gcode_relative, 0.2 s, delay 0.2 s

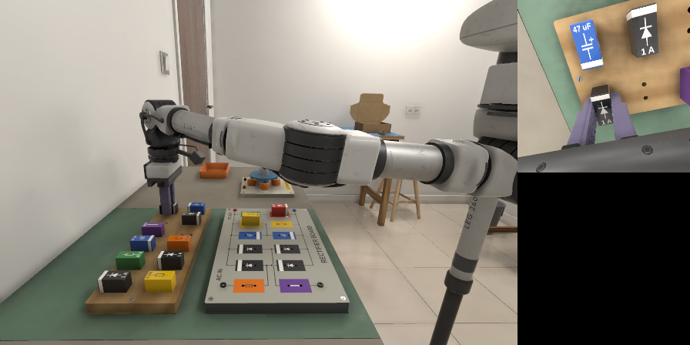R 889 -180 35, 1 1 -100, 1 100 1, 19. Base. Camera 690 415 307, -4 -96 -29, -100 3 1

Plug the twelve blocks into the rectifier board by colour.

G91 G1 X-0.3 Y0.7 Z15.3 A0.0 B0.0 C0.2 S0.0
